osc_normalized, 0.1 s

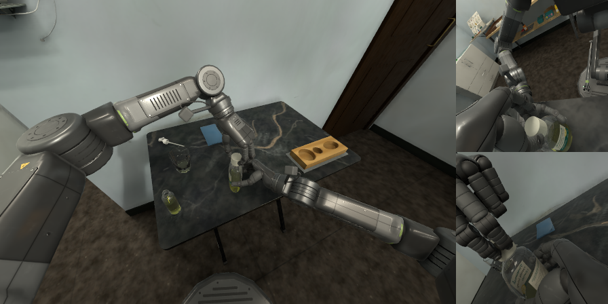R 478 -45 68, 0 95 -32, 100 1 3, 61, tips 16 9 124, 21 84 125, 4 86 125, -13 87 122, -28 81 109. L 476 -48 158, 1 0 -100, 61 79 1, 24, tips 16 -26 124, 24 -65 125, 5 -66 125, -10 -42 56, -22 -41 51. Base. Head -3 37. Camera 165 -6 510, 69 -4 -72, -5 -100 1

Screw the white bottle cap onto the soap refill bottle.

[0.000, 0.000, 0.000, 0.000, 0.000, 0.000, 0.04, 0.000, 0.000, 0.000, 0.000, 0.000, 0.000, 0.000, 0.000, 0.000, 0.000, 0.000, 0.000, 0.000, 0.000, 0.000, 0.002, 0.003, -0.001, -0.002, -0.001, -0.124, 0.80, 0.000, 0.000, 0.000, 0.000, 0.000, 0.000, 0.000, 0.000, 0.000, 0.000, 0.000, 0.000, 0.000, 0.000, 0.000, 0.000, 0.000, 0.000, 0.000, 0.000]
